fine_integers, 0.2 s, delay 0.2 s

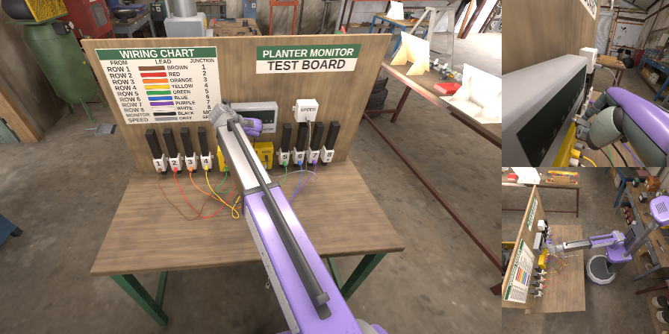R 851 -17 1139, 51 -16 -85, -15 -98 9, 0, tips 16 38 122, 16 63 122, 7 32 69, -8 28 63, -17 31 56. Base. Camera 37 156 1692, 73 -14 -67, -19 -98 0
85054,-1692,113883,28905,-1862,8142,0,1552,3843,12186,1559,6309,12232,688,3199,6934,-785,2841,6326,-1704,3086,5595,0,0,0

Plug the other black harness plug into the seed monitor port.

85333,-1766,113829,28906,-1832,8170,0,2127,6840,10528,2228,2839,10766,684,3191,6934,-865,2874,6247,-1626,3098,5621,0,0,0
